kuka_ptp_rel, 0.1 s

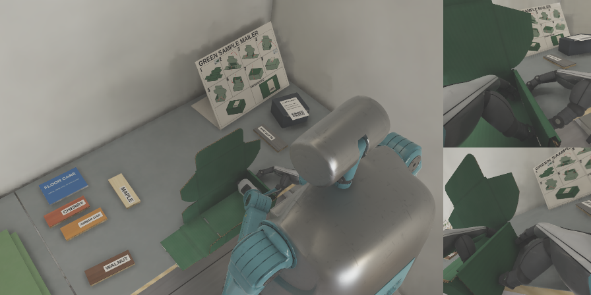R joints -4 24 -14 85 114 -37 -28, 395 -134 846, 4 94 -34, 100 -2 6, 72, tips 15 3 124, 21 91 126, 5 90 125. L joints 13 1 -52 94 -13 -56 70, 398 -96 845, 5 -48 -87, -100 -6 -2, 71, tips 16 -4 124, 22 -90 126, 4 -90 125. Torso joints 387. Base. Camera -261 593 2181, 51 -41 -75, -62 -79 1

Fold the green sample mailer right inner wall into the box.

R: PTP_REL {A1 0.12, A2 0.00, A3 0.10, A4 -0.23, A5 0.09, A6 -0.20, A7 -0.05}
R: GRIP(69.9)
L: PTP_REL {A1 0.83, A2 -0.35, A3 -0.32, A4 2.12, A5 -0.20, A6 -4.77, A7 -1.62}
L: GRIP(67.1)
